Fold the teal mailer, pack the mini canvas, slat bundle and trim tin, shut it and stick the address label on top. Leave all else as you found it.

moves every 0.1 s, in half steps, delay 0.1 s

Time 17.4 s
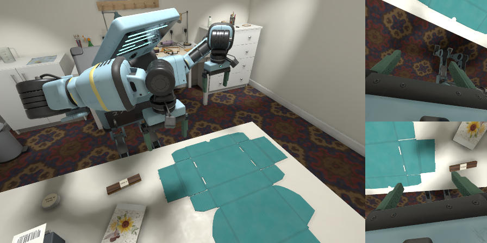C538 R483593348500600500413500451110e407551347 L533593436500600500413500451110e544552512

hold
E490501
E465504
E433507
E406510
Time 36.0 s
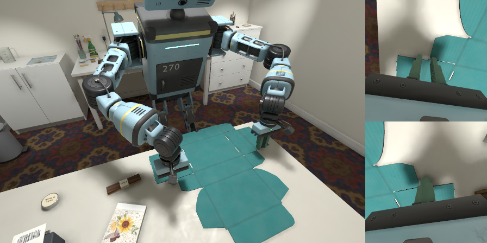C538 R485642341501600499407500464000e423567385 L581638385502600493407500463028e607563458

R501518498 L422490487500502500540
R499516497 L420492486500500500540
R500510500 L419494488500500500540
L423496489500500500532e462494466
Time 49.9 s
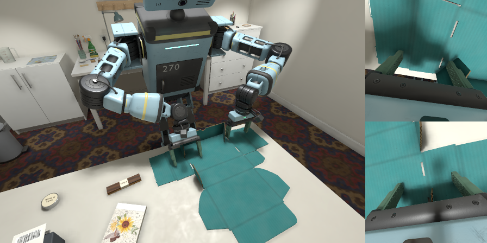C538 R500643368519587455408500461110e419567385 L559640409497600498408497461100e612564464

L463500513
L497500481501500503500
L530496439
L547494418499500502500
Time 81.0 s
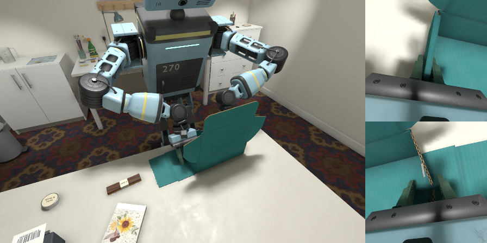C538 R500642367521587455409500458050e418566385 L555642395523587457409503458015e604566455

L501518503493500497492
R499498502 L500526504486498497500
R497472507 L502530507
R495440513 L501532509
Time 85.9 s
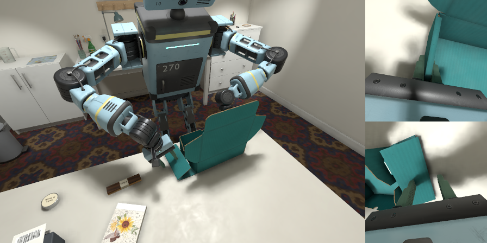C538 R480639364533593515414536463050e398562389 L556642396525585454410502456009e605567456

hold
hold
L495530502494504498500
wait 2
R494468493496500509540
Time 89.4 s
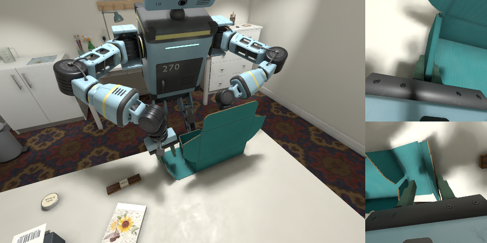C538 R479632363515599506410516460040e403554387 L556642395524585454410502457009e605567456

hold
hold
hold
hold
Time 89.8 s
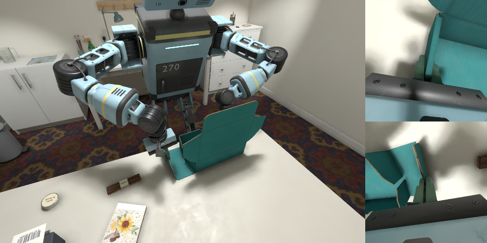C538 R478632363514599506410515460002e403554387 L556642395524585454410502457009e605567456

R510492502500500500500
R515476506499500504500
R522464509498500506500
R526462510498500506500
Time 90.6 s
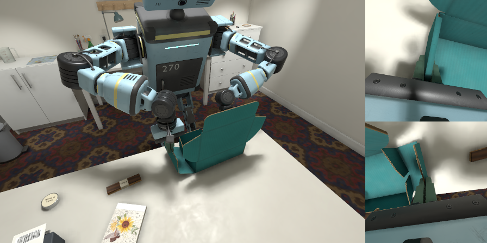C538 R483621365500600499409499459002e412546384 L556642395524585454410502457009e605567456

R513502505504500495500
hold
hold
hold
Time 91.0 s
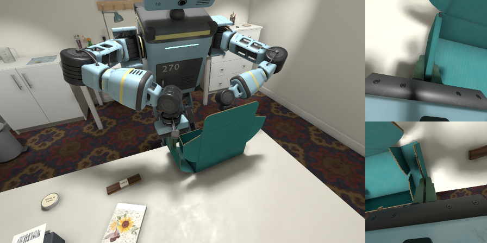C538 R484619366497600498409497459002e414544384 L556642395524585454410502457009e605567456

R509506504504502495540
R509506504504502495540
R506504500504500495540
R501500496501500496528
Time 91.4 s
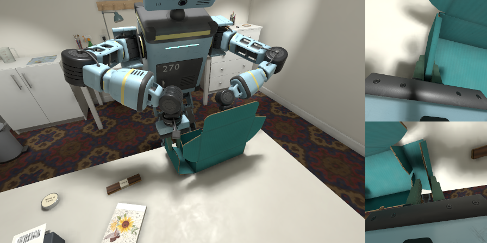C538 R486620367499600499409498459029e415545384 L556642395524585454410502457009e605567456

hold
hold
R481494493507502488500
R445482483518502466500
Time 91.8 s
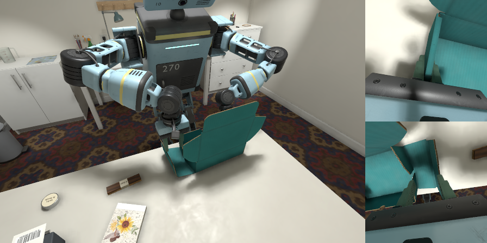C538 R485619367501600500409501459050e414545384 L556642395523585454409502458009e605567456

R408486481522502455500
R389508493522502455500
R409542501520504460500
R454576501520506460500e442548539
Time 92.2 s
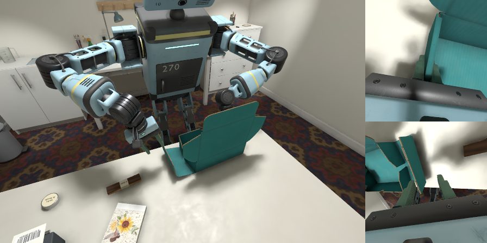C538 R465619364532594515414535464050e387551393 L556642395523585454409502458009e605567456

R504588500518504464500
R551576496516504470500
R582550498514504475500
R595528499511504478500
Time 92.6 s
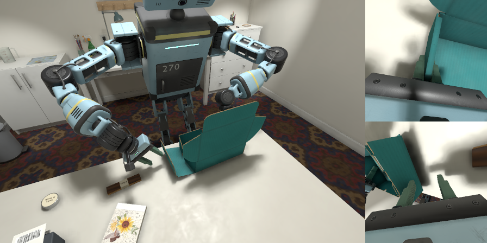C538 R469635365555580525425560473050e383562397 L556642395523585454409502458009e605567456

R587506502511504478500
R571492511512504479500e530522490
R553478519510504485500
R541470522506502491500
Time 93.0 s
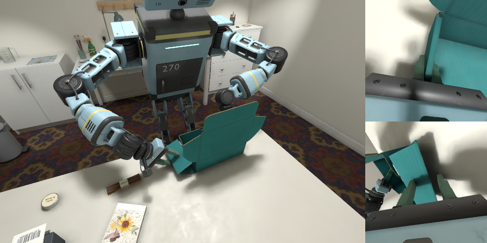C538 R486636366567568530435573480050e392570393 L556642395524585454410502457009e605567456

R542470525501500498500
R552480527494498509500
R555490524487496523500
R552494516481494538500
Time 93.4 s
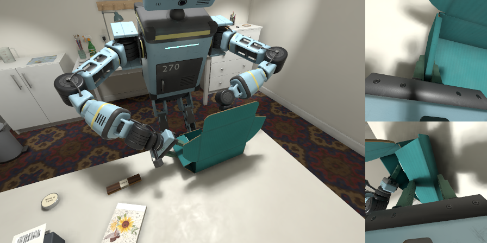C538 R496630372565570529433571479051e395568391 L556642395523585454409502458009e605567456

R537502510475492548500e587424463
R520512504473492552500
R506520496466496549500
R502528490456502541500
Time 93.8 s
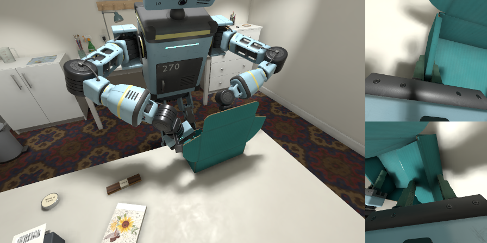C538 R502630374535592516415539464050e412554384 L556642395523585454409502458009e605566456

R498530484449506527500
R495524479446506513500
R490522477442504505500
R484520474442504501500
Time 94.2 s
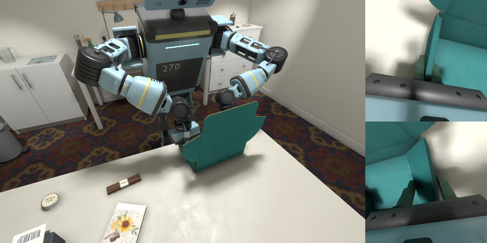C538 R502636371519596478409508459050e425544383 L556642395523585454410502457009e605566456

R487516478449502499500
R493508484472500500500
hold
R497504490497502501500
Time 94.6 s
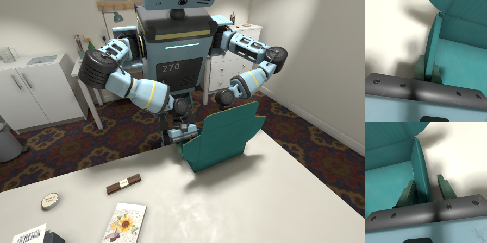C538 R500638369519585451409497459051e429546383 L556642395523585454410502457009e605566456

hold
hold
R497512492501502503460
R497520492501502503460
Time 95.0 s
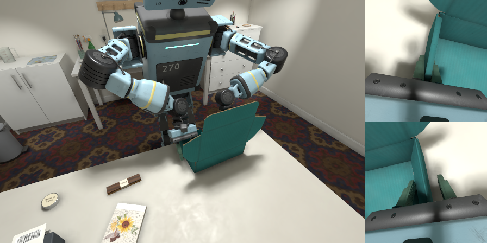C538 R500638369519585451409497459051e429546383 L556642395523585454410502457009e605566456

R496524494499500502460
R497522492499500502468e496524499
R494522493e492528499
R498524495e496530500
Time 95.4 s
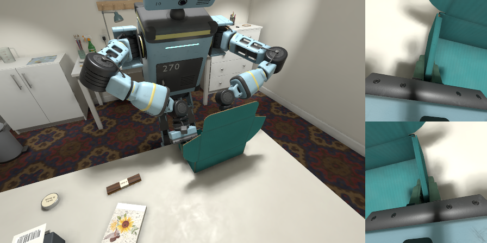C538 R500640369520585451409498459010e428549383 L556642395523585454409502458009e605567456

R498526495499502504500e500526500
Re509520499
hold
hold
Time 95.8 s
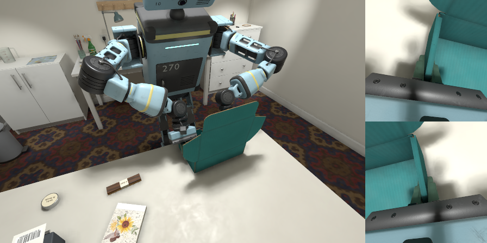C538 R500640369521585452409499459009e426551383 L556642395523585454409502458009e605567456

hold
hold
hold
R500524496498502506510
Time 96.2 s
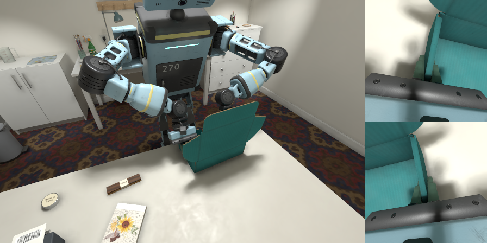C538 R500640369521585452409499459009e426551383 L556642395523585454409502458009e605567456

hold
R500528496
R500526494
R500532494
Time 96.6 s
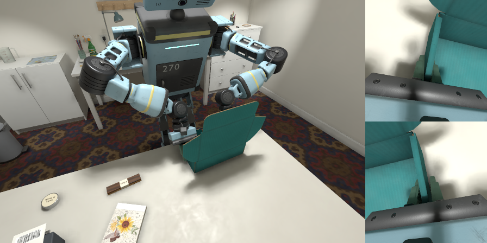C538 R500641369520585452409498458019e427551383 L556642395523585454409502457009e605567456

R500536494497502501490
R500538494
hold
hold
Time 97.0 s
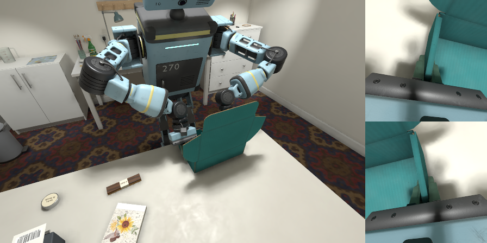C538 R500641369521586453409499458012e426552383 L556642395523585454410502457009e605567456

hold
R498538493494504504503
hold
R498540493
R499544491
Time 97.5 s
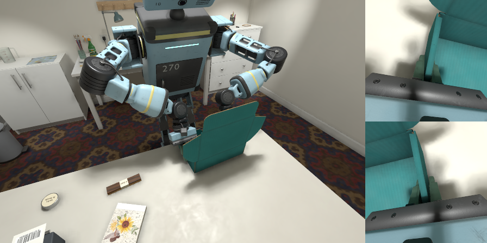C538 R500641369520586454409498458015e427552383 L556642395523585454410502457009e605567456

R499548491
hold
R502504494500500500500 L502504494500500500500
hold
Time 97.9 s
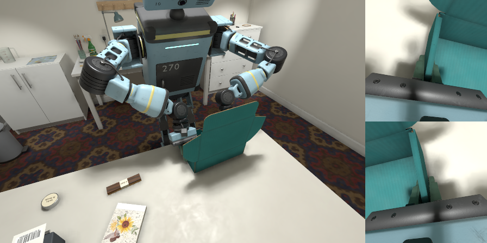C538 R500642369519588456409499458015e427552383 L556642395523586454410502457010e605567456

hold
hold
hold
R497512492491502501485
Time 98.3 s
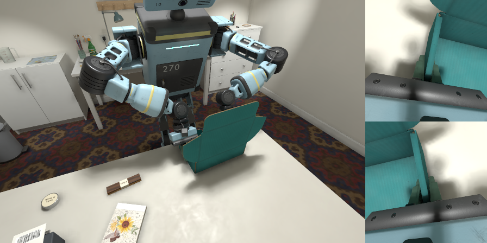C538 R500641369519587455409499458015e426551383 L556642395523586454410502457009e605567456

R494512487484502502500
R494514489
hold
hold
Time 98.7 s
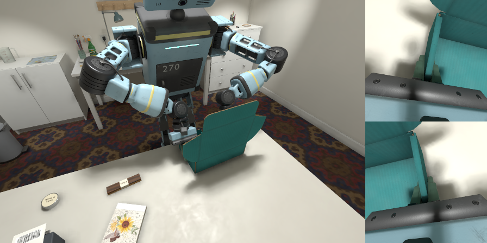C538 R500640368520585452409497458009e427551383 L556642395523586454410502457009e605566456

hold
R495524490
R495530490
R493532491
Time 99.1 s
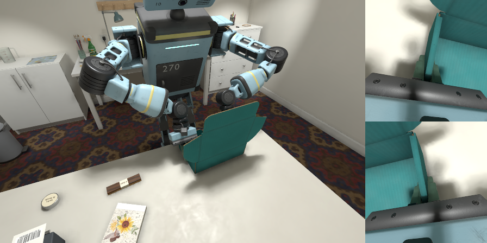C538 R500641368520586453409498458009e426551383 L556642395523586455410502457009e605566456

R493532491490502505500
hold
hold
R493532491492502505509
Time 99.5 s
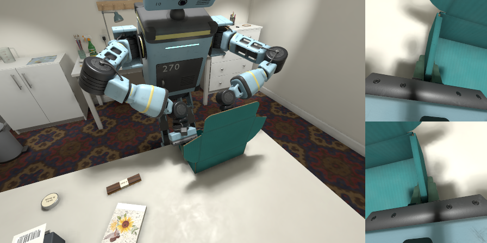C538 R500641368520585452409498458009e426552383 L556642395523586455410502457009e605566456

hold
R493536491
R495540491492502503507
R495544492
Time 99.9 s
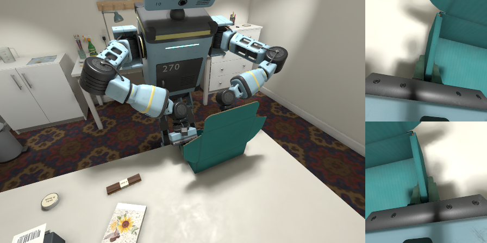C538 R500641368520585451409497458010e427552383 L556642395523586455410502457009e605566456

hold
hold
R493544491
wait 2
R493544491492502503510
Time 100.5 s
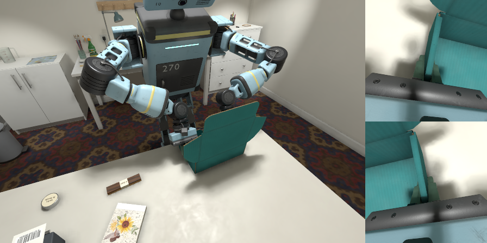C538 R500641368519585452409497458010e427552383 L556642395523586455410502457009e605566456

R493544491492502503505
hold
hold
hold
hold
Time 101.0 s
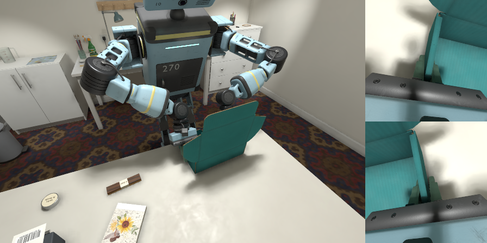C538 R500642368518586452410496458015e427552383 L556642395523586455410502457009e605566456

R495544490
R495548490
R495550490
R501504496500500500500 L501504496500500500500
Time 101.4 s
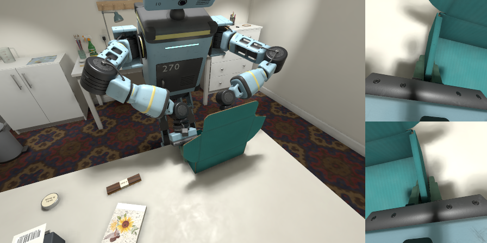C538 R500642368518586453410496457015e428552383 L556642395523586455410502457009e605566456

R501504496500500500500
R504504491
hold
hold
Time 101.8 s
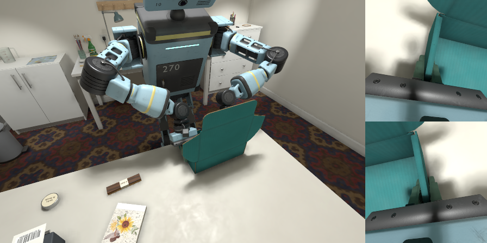C538 R500641368518587454410496457015e427551383 L556642395523586455410501457009e605566456

R498500499496500499540 L501504498500500500540
R494462509499500497540 L501504498500500500540
R487418516500500496540 L501504498500498500540
R477396515502504494540 L503504499501498498532
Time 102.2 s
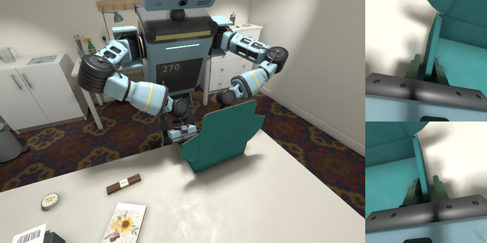C538 R499635369519586453410497457039e426549383 L556642395522586455410501457035e605566456

R457408505506508496540e437436514 L500498500
R424440481511514500540e415454520 L497460503503500503500
R392470458514522503535e399476527 L493416506508500507500
R379488446516526504500e397488533 L496396509510494513500
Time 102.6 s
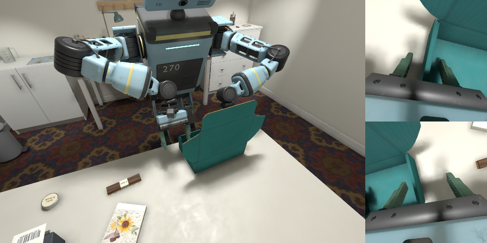C538 R486618368517589457406500465097e411537386 L556635395521588457410501457060e606564456

R385494438516526504500e405508534 L506398513510484519500
R396502421516524504500e424524528 L533412519507460533500
R415506405516524504500 L554428526506440545500
R438510390514524503500 L563438525506430550500
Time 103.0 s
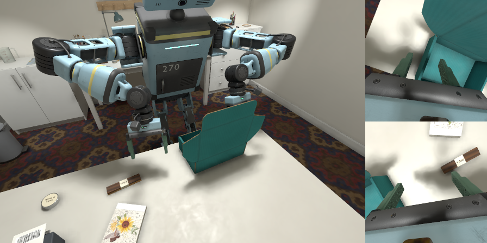C538 R461617352507594466401501483110e391538393 L560614399512593466422487438060e612553462

R460516383512522503500 L562442518507428548500
R470520383511520500500 L555448502511432543500
R478518391511518500500 L547450490513438539500
R482516403508514501500 L536456484515446534500e505484510
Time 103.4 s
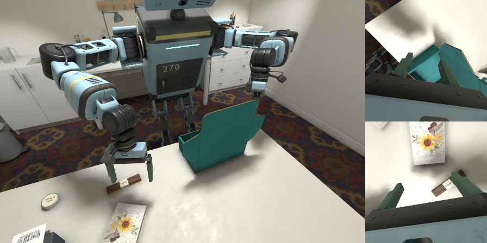C538 R452620327501597475400501500110e395542390 L572602402495596474471473408060e621551476

R488514420506512502500 L528464479515458527500
R488512431504510501500 L522468476515464523500
R489510435504510500500 L520470478514466520500
R494508455 L525460469518456526500
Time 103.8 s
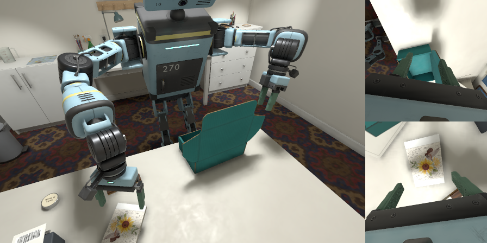C538 R449623310499598480400501509110e409548385 L578593397483597481508482402060e621548477

L533450459523442535500
R499502497499502502500 L524458466519454529500
L510484487508482512500
hold
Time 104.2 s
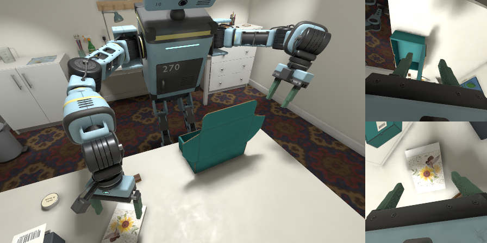C538 R448624306499598482401501511110e416551384 L583584390469594486542500409060e618546471

hold
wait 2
R500500500
R499500502
hold
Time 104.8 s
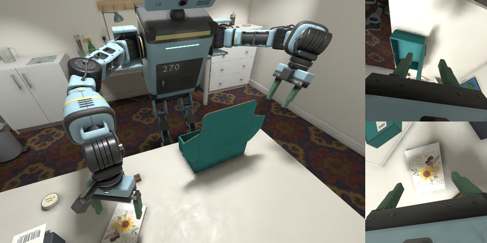C538 R448624306498598481401501512110e416551384 L583584390470594486542500409060e618546471

hold
R499538491
R500574485502498501500
R501582487
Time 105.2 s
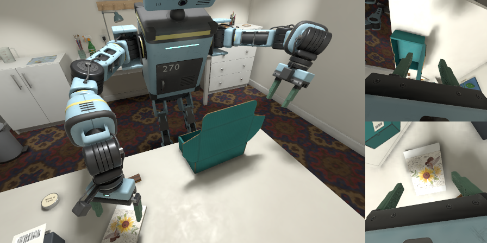C538 R448629305498598482401500511110e417553383 L583584390470594486542500409060e618546471

R501564492
R501548498
R500534500 L499500502
R501518498
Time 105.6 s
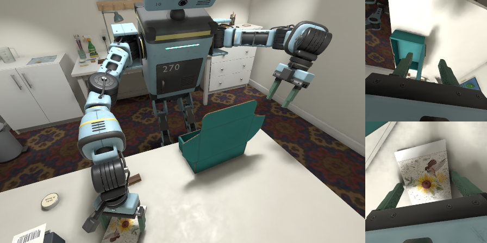C538 R448642304498598482401500511110e427565384 L583584390470594486542500409060e618546471

hold
hold
hold
R500500500500500500486
hold
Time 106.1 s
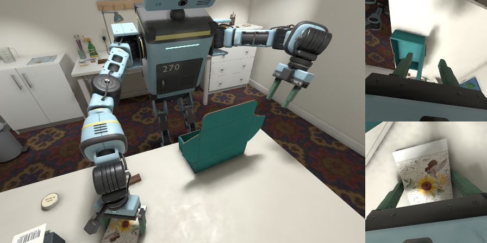C538 R448643304498598482401500511110e428567384 L583584390470594486542500409060e618546471

hold
hold
R499484502500502500500
R500452504500502500493
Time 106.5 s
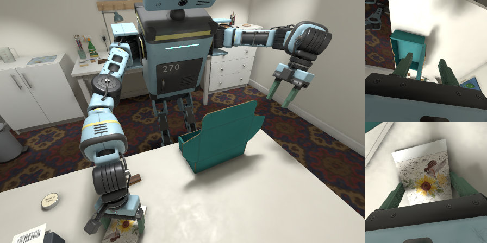C538 R448643304498598482401500511101e429567384 L583585390470594486542500409060e618546471

R503426514500508500504
R509416531502516501500e446422500
R513418548503520499500
R519424566503524499500
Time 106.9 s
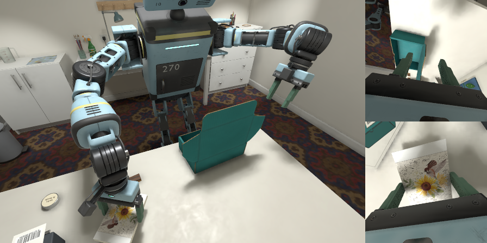C538 R450627308497598482402500519101e419554383 L583584390470594486542500409060e618546471

R526438581502528501500
R532460594502530501500
R535480604502528501500
R538492607503526499500
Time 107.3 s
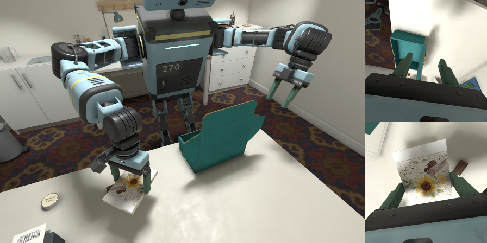C538 R456616327493598484408500539101e407541386 L583584390469594486542500409060e618546471

R540496606501526498500e491472507
R543498605500528500500
R551498601502528501500
R562496593502528501500
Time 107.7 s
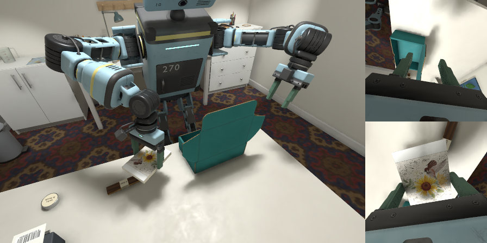C538 R465615350490598485418501557101e404535388 L583585390470594486542500409060e618546471

R574498585502528501500
R586500572502530501500
R591500564500530500500e588494489
R596500557501528498500e595494494
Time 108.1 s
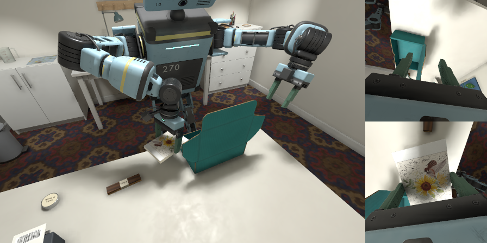C538 R482614367487598488432500574101e416533386 L583584390470594486542500409060e618546471

R597502553501528498500e597498499
R596506550500528500500
R597502542498524499500
R598514536500518500500
